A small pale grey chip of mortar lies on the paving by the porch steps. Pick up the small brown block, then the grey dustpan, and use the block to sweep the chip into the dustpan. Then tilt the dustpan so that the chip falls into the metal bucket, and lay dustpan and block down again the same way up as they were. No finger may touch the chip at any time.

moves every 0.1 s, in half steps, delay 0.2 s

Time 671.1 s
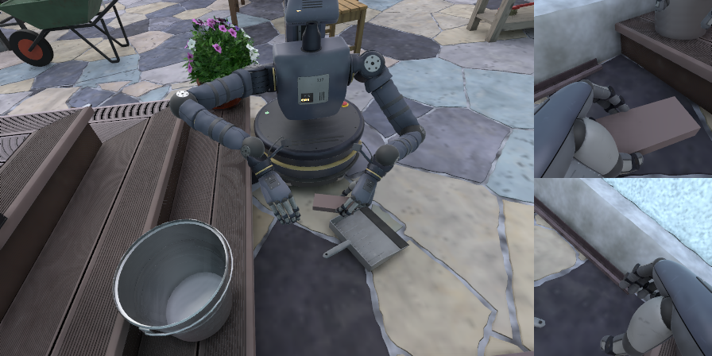C546 R498670379524596489536481409068t515505625i521588626m504588625r488588621l473590609e416619459 L542697402446583513530505595054t515488624i523419625m506420625r490457556l478459551e627688472

R422430474507518496500e487482522 L398494527500510502500
R419432473507518496500e492484516 L399498527499508502500
R417436471509518496500e495486512 L400502529499508502500
R414440468510518498500e499486506 L400508529500510502500
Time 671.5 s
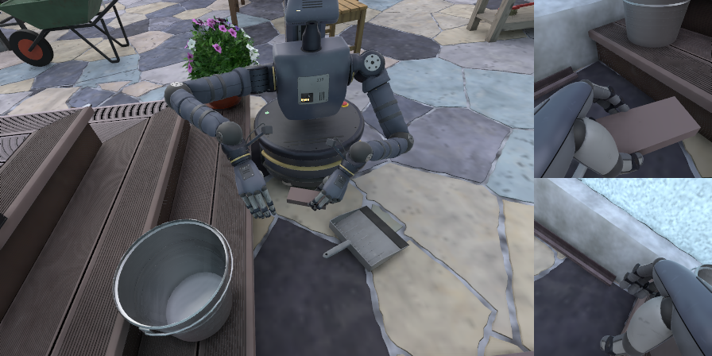C546 R484656374526596491524484404068t515505625i521588626m504588625r488588621l473590609e413616464 L522695407446583516536505593054t515488624i523419625m506420625r490457556l478459551e616690467

R414442468508518498500e504488499 L400510529500510502500
R416444467507518496500e509486494 L400514531500508502500
R413444466507518496500e513482493 L402514530499508502500
R413444466508520498500e519478485 L402516530499508504500e433498496
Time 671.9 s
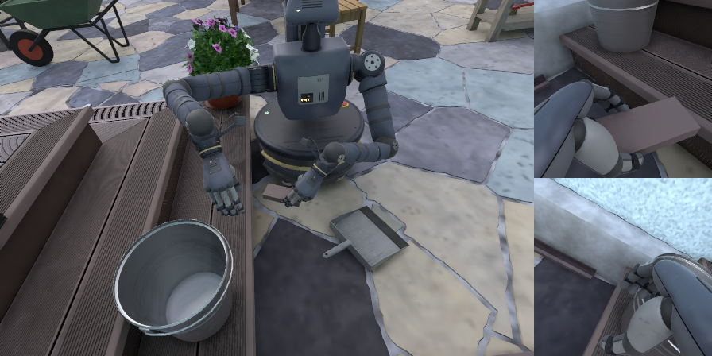C546 R465643367527596494510490401068t515505625i521588626m504588625r488588621l473590609e413613465 L500696413446582520542505591054t515488624i523419625m506420625r490457556l478459551e601691463

R413446466508520498500e527478477 L400514531501508504500e444480481
R411446466507518496500e536476471 L401514533500508502500e452460464
R418448469507518496500 L402514530499508502500e451450461
R450466479 L404514530499508502500e446444464
